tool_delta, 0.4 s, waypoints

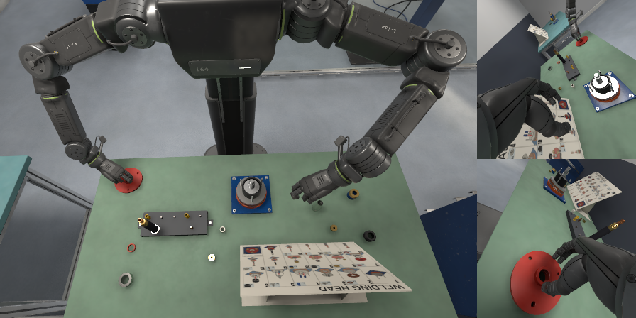R -488 888 387, 0 100 0, 88 0 -48, 46, tips 13 10 105, 20 68 106, 5 68 105, -8 34 56, -18 33 50. L 176 644 229, 0 100 0, 96 0 27, 43, tips 13 -12 104, 20 -68 105, 5 -67 105, -9 -34 56, -18 -32 50. Base. Camera 936, -2 89 46, 100 2 0

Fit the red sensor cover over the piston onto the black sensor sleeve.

R499497529500499499501t500500500i500501500m500500500r500500500l500500500 L500500500500500500501t500500500m500500500r500500500l501500499 B500500500
